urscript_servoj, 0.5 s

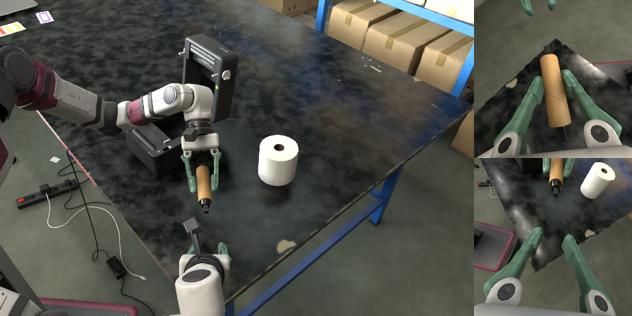R joints 45 8 58 -119 94 -80, 510 3 170, -7 76 -64, 100 9 0, 36. L joints 22 31 107 78 -94 135, 474 184 161, 16 -73 -66, -98 -21 0, 30. Torso joints 741. Camera 597 -435 864, -5 72 -70, 100 8 1
servoj([0.7781, 0.1410, 1.0058, -2.0791, 1.6414, -1.3925]) # right
rq_move(162) # right
servoj([0.3826, 0.5370, 1.8755, 1.3592, -1.6463, 2.3581]) # left
rq_move(179) # left
set_torso([0.741])

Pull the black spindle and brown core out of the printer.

servoj([0.7780, 0.1394, 1.0076, -2.0799, 1.6423, -1.3915]) # right
servoj([0.5537, 0.3009, 1.7338, 1.1982, -1.7932, 2.2857]) # left
rq_move(188) # left
